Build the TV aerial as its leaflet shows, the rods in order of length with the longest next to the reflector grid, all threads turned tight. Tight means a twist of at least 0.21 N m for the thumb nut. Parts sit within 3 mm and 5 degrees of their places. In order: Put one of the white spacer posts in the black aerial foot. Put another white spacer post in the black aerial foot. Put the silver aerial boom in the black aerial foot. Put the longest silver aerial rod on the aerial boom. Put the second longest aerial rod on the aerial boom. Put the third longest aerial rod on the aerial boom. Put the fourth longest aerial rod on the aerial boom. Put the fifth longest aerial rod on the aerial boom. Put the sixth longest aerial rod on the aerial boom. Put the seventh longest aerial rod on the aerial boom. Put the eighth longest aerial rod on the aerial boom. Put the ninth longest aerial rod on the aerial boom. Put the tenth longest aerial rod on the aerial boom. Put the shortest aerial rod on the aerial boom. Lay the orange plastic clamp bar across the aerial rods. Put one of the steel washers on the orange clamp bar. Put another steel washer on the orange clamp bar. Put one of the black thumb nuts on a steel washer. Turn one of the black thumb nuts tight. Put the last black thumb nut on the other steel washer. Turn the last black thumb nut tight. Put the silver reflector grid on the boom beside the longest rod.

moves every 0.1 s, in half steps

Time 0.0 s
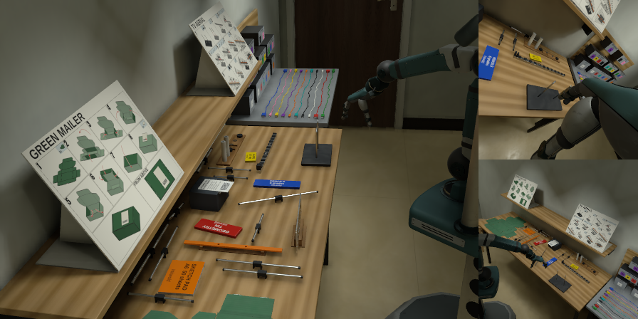C526 R595692716500600500434500575096t515488623i521606624m504606625e673617633

hold
R500504500
R500512500e500514500
R500526500e500528500
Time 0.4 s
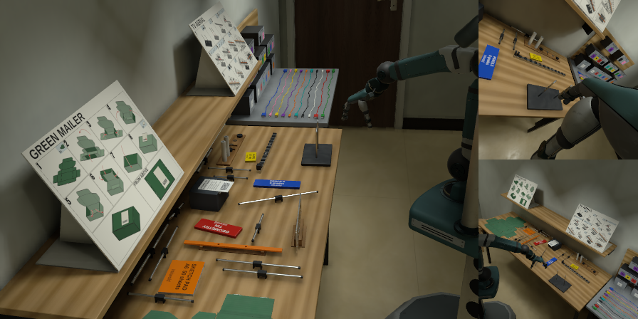C526 R595694716500600500434500575096t515488623i521606624m504606625e673618633

R500540500e500540500
R500550500e498542501
R500554500e498544501
R500548500e498544501
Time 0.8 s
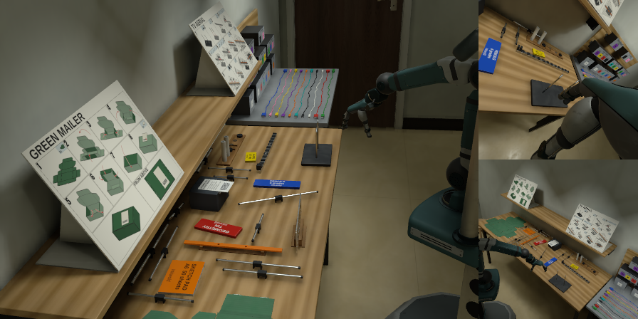C526 R595704716500600500434500575096t515488623i521606624m504606625e673626633

R500544500e500544500
R500542500e500544500
R500542500e500544500
R500542500e500544500
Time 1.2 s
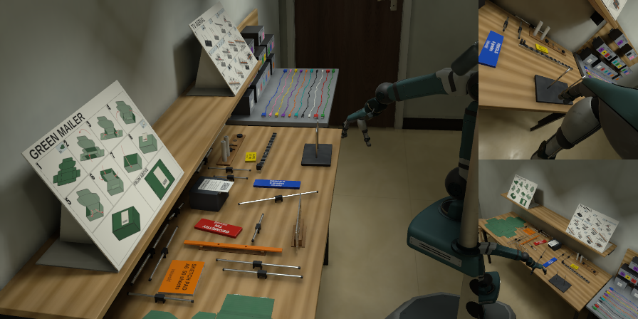C526 R595713716500600500434500575096t515488623i521606624m504606625e672635633

R500546500e500544500
R500544500e500544500
R500542500e500544500
R500540500e502544499
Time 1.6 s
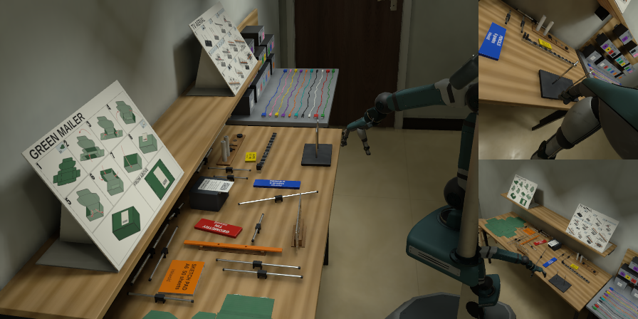C526 R595722716500600500434500575096t515488623i521606624m504606625e672644633

R500544500e500544500
R500540500e502544499
R500530500e502542496
R500514500e502526496
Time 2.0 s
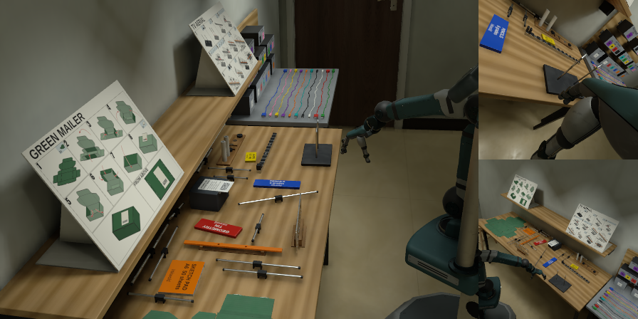C526 R595730716500600500434500575096t515488623i521606624m504606625e673653633

hold
hold
hold
hold
hold
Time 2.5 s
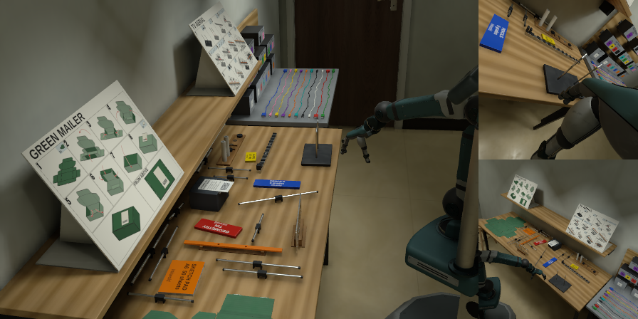C526 R595730716500600500434500575096t515488623i521606624m504606625e673654633

B506500495
B519500482
R499502503 B536499467
B548498455
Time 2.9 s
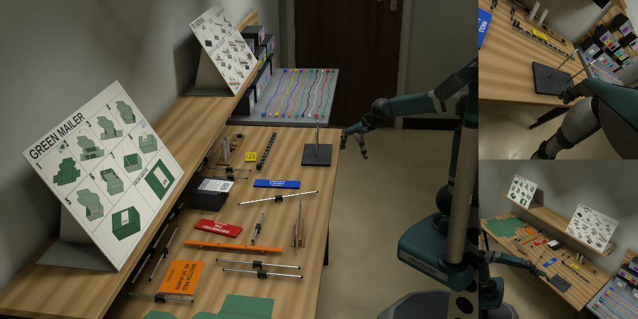C526 R594730728500600500439500579096t515488623i521606624m504606625e669654638

R499502503 B553498451
B550498455
B539499465
B523499479
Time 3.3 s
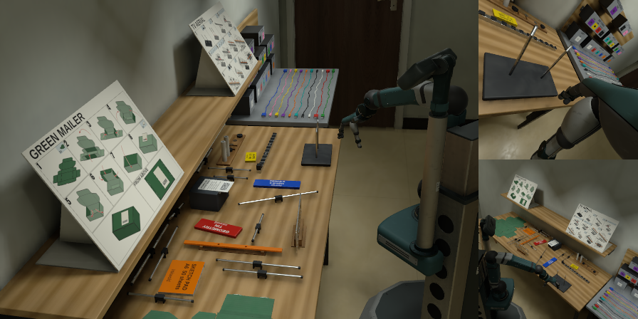C526 R595730753501600500448500586096t515488623i521606624m504606625e658654655

B511500493
R502498496 B512500500
B523500502
B537500501
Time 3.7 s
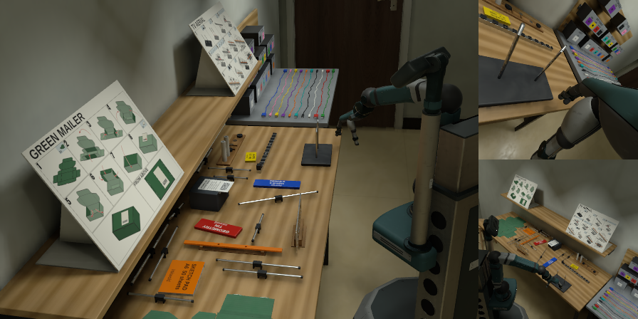C526 R592730759500600500449500586096t515488623i521606624m504606625e655654661

B549500501
B558500500
B563500500
B567500500
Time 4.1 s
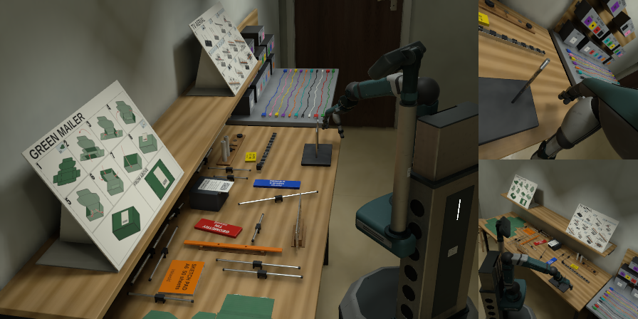C526 R580730779500600500449500586096t515488623i521606624m504606625e643654680

B567500500
B565500500
B560500500
B552500500
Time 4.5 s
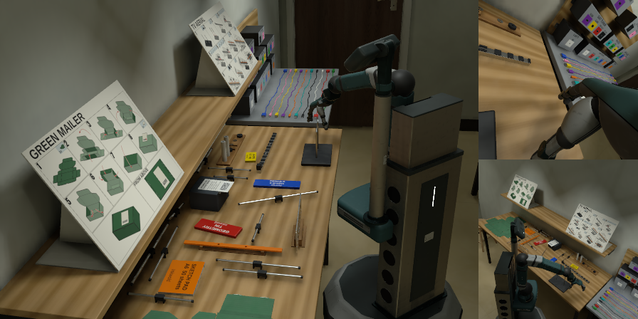C526 R566730802500600500449500586096t515488623i521606624m504606625e629654703

B541500500
B529500500
B516500500
B506500502
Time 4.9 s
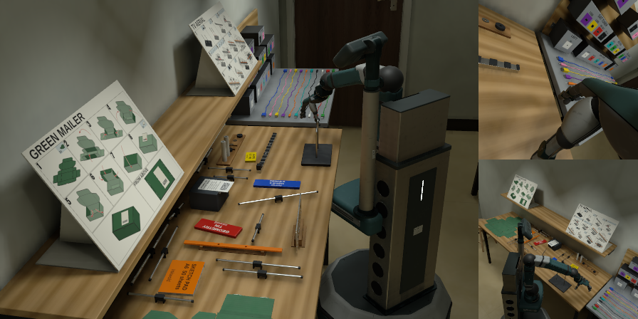C526 R561730811500600500449500586096t515488623i521606624m504606625e622654714

B500500510
B499500522
R499500498 B500500535
B500500545
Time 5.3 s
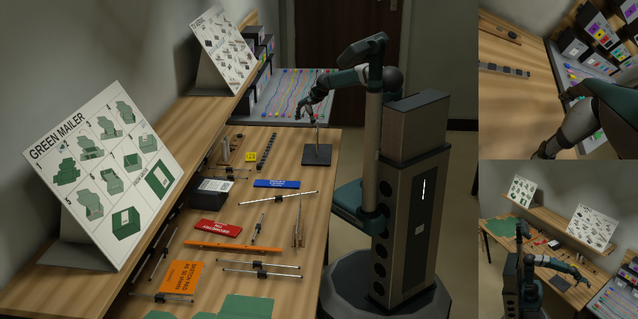C526 R554730806500600500443500582096t515488623i521606624m504606625e622654714

B500500555
R500500500 B500500563
R497500499 B500500571
B500500576
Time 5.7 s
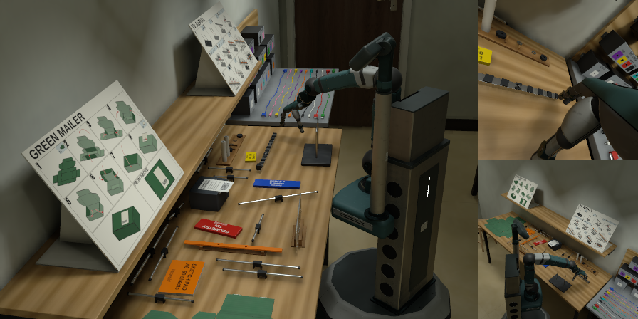C526 R536730790500600500428500570096t515488623i521606624m504606625e621654713

B500500580
B500500582
B500500583
B500500582
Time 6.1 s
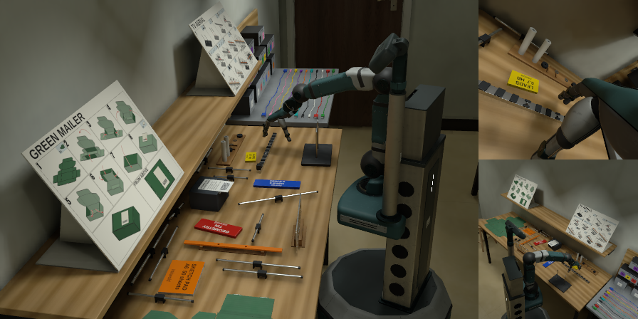C526 R519730767500600500414500551096t515488623i521606624m504606625e619654711

B500500580
B500500575
B500500568
R500500500 B500500559
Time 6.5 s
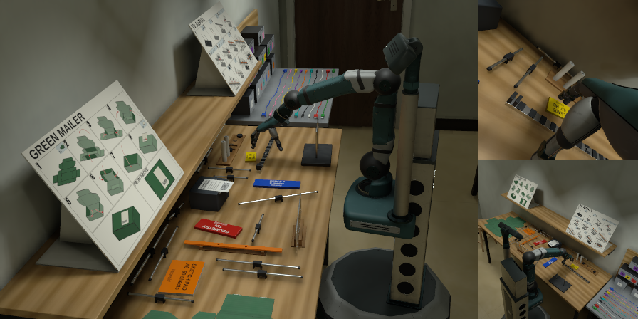C526 R509730743500600500405500532096t515488623i521606624m504606625e619654710

B500500551
B500500540
R500500500 B500500530
B500500518
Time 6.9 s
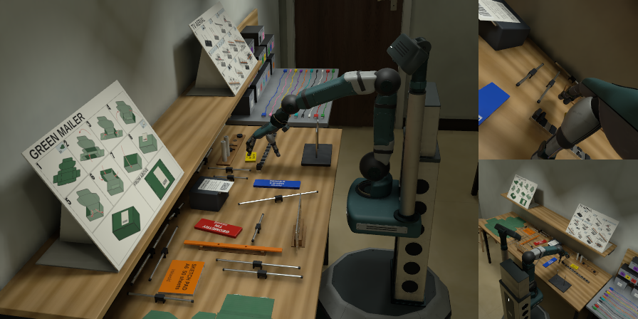C526 R506730730500600500402500522096t515488623i521606624m504606625e618654709

R501500502
hold
hold
hold
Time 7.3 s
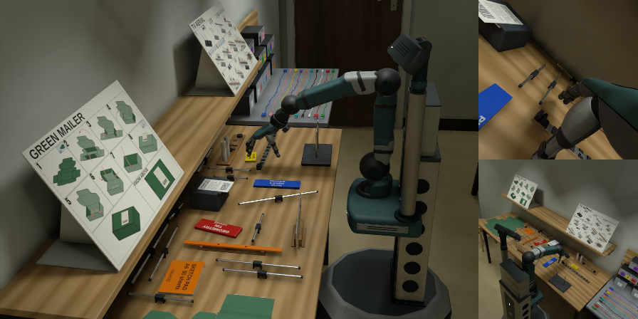C526 R506730730500600500402500521096t515488623i521606624m504606625e618654709

R486492514499506506500t500502501i500498501m500498500
R472484531497514509500t500512501i500488501m500488500
R458478545494520513500t500511501m500488500
R452474554492524517500t500513500i500488500m500488500
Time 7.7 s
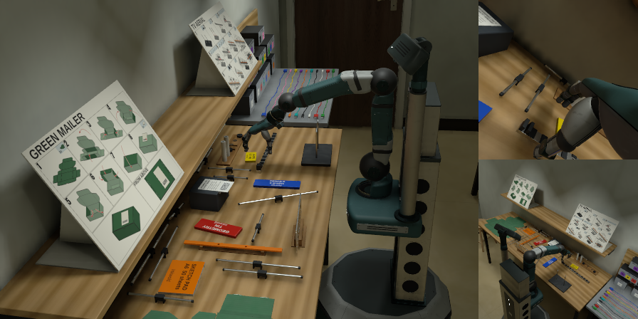C526 R499726736493600498405494531081t515499624i521594626m504595625e615654709

R445470561492526520500t500511500i500489500m500488500
R442470565490528521500t500512500i500488500m500488500
R439472570488530522500t500514500i500489500m500488500
R437474571486530522500t500512500i500489500m500488500
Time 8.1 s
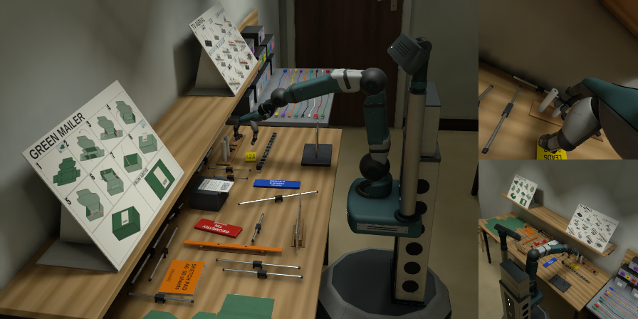C526 R487720749478597493415484551052t515514624i521580626m504581625e607654712

R437480568482530517500t500510500i500489500m500488500
R440486564477532513500t500508500i500495500m500495500
R445492558474532508500t500502500i500496500m500495500
R451494549473530503500t500503500i500498500
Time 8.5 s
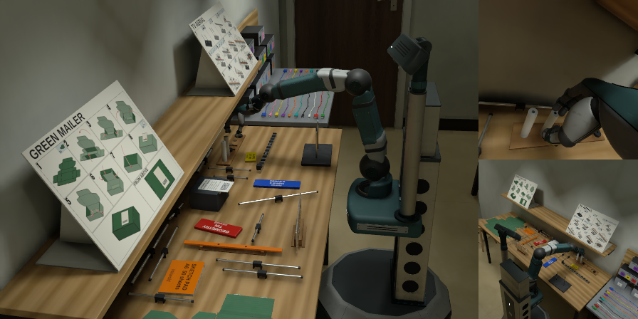C526 R474717761468593483430489571035t515521624i521572626m504572625e595656717

R459500539477526501500t500504499i500494499m500497499
R468506531480522499500t500502500i500499500m500499500
R481514522487514499500
R492520513492508498500
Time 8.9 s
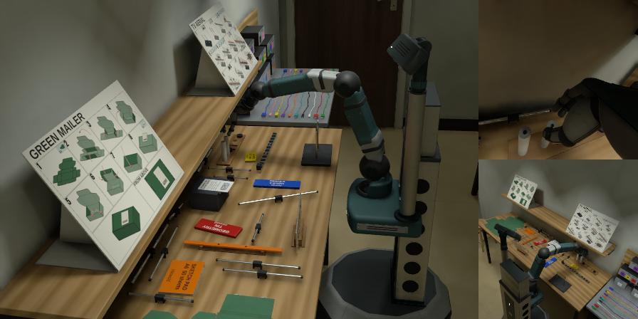C526 R468719766466591475440499580031t515524624i521570626m504570625e586659722

R498514504
hold
R501500502
hold
R500502500
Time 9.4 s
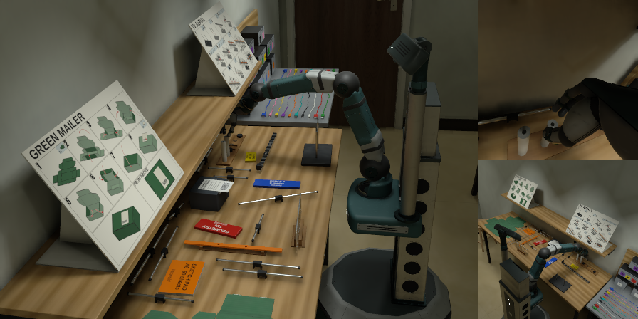C526 R468720766466591475441500581032t515524624i521570626m504570625e585659722

R502512499
R502524499
R501532502
R498532501
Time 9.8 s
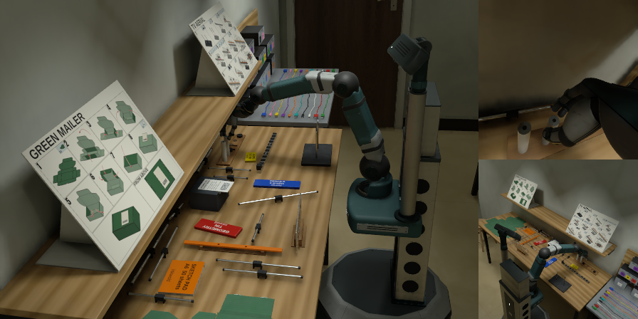C526 R468724766466591475441500581032t515524624i521570626m504570625e584660723

R500530500
R500524500
R501514502
hold
